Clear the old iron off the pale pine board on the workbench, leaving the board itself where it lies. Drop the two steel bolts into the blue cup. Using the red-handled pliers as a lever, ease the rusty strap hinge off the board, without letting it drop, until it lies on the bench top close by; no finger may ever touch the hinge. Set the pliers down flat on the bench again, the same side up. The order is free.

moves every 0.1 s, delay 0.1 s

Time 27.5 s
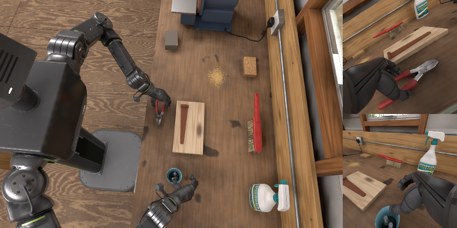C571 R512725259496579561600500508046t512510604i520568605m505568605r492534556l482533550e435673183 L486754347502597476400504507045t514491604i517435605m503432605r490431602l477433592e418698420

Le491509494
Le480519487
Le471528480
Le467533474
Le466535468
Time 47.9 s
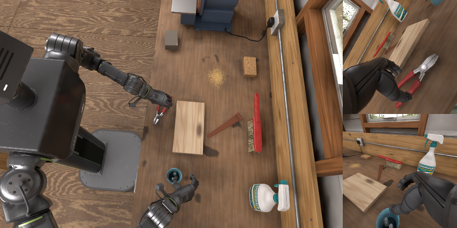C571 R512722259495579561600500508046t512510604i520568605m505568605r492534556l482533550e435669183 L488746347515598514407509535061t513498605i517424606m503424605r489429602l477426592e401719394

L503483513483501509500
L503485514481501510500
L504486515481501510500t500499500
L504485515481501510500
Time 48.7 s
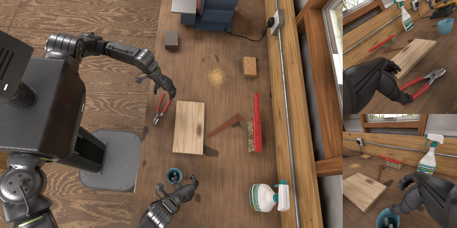C571 R512722259495579561600500508046t512510604i520568605m505568605r492534556l482533550e435669183 L490735355491596472406502535066t513500604i517422606m503421605r489421602l477421590e407710408

L503488512483500508500
L502490510487500507500
L501494506492500504500
hold
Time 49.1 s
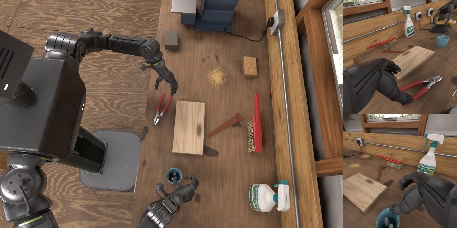C571 R512722259495579561600500508046t512510604i520568605m505568605r492534556l482533550e435669183 L491731358483587455407500535066t513500604i517422606m503421605r489421602l477421590e408708410

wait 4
R499499500
L499500499
hold
L499500499
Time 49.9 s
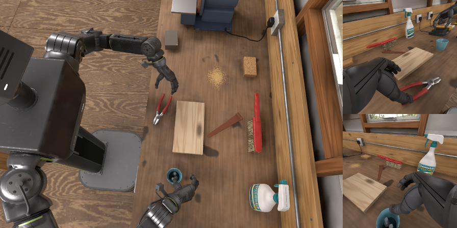C571 R512722259495579561600500508046t512510604i520568605m505568605r492534556l482533550e435669183 L491731358482586453407500536066t513500604i517422606m503421605r489421602l477421590e408708409

hold
hold
hold
hold
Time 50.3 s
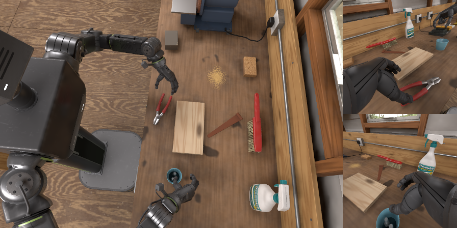C571 R512722259495579561600500508046t512510604i520568605m505568605r492534556l482533550e435669183 L491731358482586453407500536066t513500604i517422606m503421605r489421602l477421590e408708409

hold
hold
hold
hold
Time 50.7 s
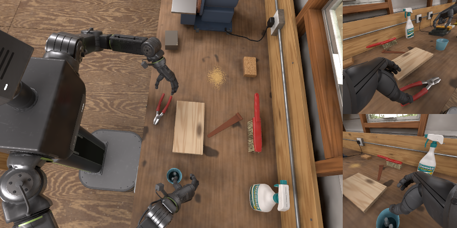C571 R512722259495579561600500508046t512510604i520568605m505568605r492534556l482533550e435669183 L491731358482586453407500536066t513500604i517422606m503421605r489421602l477421590e408708409

done
